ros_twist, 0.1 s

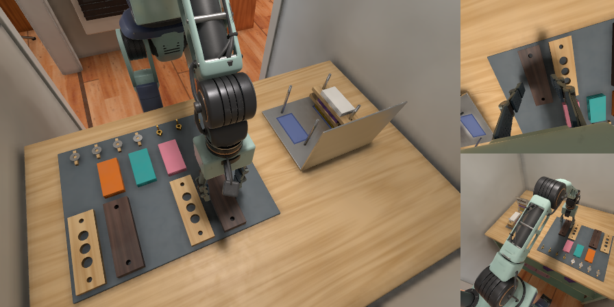R 642 -60 73, 1 0 -100, -1 -100 0, 67. Base. Camera 863 -169 605, -47 26 -84, 41 91 5

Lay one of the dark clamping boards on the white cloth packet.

twist: {linear: {x: 0.001, y: -0.001, z: -0.050}, angular: {x: 0.00, y: 0.00, z: 0.00}}
gripper: {position: 0.067}
cmd_vel: {linear: {x: 0.000, y: 0.000}, angular: {z: 0.00}}
